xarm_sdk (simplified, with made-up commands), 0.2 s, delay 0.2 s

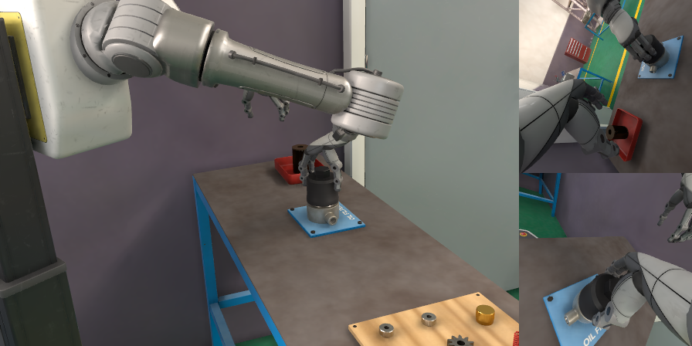R 599 -193 106, 0 -2 -100, -3 100 -2, 75, tips 11 6 134, 25 96 135, 7 99 135, -12 93 131. L 678 65 233, 34 18 -92, -47 88 0, 79, tips 11 -3 134, 25 -99 135, 7 -99 136, -11 -99 131. Base. Camera -409 -979 624, 66 66 -35, 69 -72 -6
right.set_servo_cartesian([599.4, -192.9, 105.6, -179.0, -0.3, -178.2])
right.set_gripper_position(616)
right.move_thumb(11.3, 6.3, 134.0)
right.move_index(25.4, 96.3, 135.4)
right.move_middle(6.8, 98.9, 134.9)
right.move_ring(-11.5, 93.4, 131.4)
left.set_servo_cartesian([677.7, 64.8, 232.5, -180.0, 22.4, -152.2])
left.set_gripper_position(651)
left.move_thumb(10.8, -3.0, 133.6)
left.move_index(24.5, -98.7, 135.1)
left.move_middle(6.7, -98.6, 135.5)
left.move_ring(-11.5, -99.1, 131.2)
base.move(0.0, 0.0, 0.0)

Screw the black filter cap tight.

right.set_servo_cartesian([601.9, -185.7, 104.2, -179.9, 0.2, -228.0])
right.set_gripper_position(496)
right.move_thumb(14.3, 42.1, 129.0)
right.move_index(24.0, 76.5, 134.5)
right.move_middle(6.5, 88.5, 134.1)
right.move_ring(-10.8, 89.2, 131.3)
left.set_servo_cartesian([678.2, 64.8, 232.0, -179.9, 22.4, -152.2])
left.set_gripper_position(655)
left.move_thumb(10.9, -2.5, 133.7)
left.move_index(24.5, -98.9, 135.0)
left.move_middle(6.6, -98.1, 135.5)
left.move_ring(-11.4, -99.3, 131.2)
base.move(0.1, -0.1, 0.0)
